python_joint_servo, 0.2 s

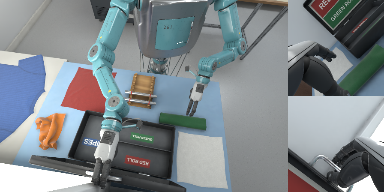R joints 64 34 -43 63 -24 -37 74, 763 -414 1195, 77 -30 -57, 53 -21 82, 10, tips 15 33 123, 20 64 125, 5 53 119. L joints 47 22 -62 105 18 -67 41, 503 10 978, 19 -9 -98, -87 45 -21, 96, tips 15 12 123, 21 -105 125, 4 -106 125. Torso joints 391. Base. Camera 765 -314 1683, -45 12 -89, 19 98 3
right.servo_j([1.118, 0.597, -0.754, 1.091, -0.416, -0.644, 1.293])
right.gripper.move(0.010)
right.move_thumb(0.015, 0.033, 0.123)
right.move_index(0.020, 0.064, 0.125)
right.move_middle(0.005, 0.053, 0.119)
left.servo_j([0.828, 0.385, -1.074, 1.836, 0.320, -1.162, 0.718])
left.gripper.move(0.096)
left.move_thumb(0.015, 0.012, 0.123)
left.move_index(0.021, -0.105, 0.125)
left.move_middle(0.004, -0.106, 0.125)
torso.move(0.391)
base.move(0.000, 0.000, 0.000)

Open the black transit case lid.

right.servo_j([1.126, 0.588, -0.758, 1.062, -0.413, -0.629, 1.291])
right.gripper.move(0.033)
right.move_thumb(0.015, 0.024, 0.124)
right.move_index(0.020, 0.067, 0.125)
right.move_middle(0.005, 0.079, 0.125)
left.servo_j([0.831, 0.382, -1.074, 1.825, 0.323, -1.158, 0.715])
left.move_index(0.021, -0.107, 0.124)
left.move_middle(0.004, -0.107, 0.125)
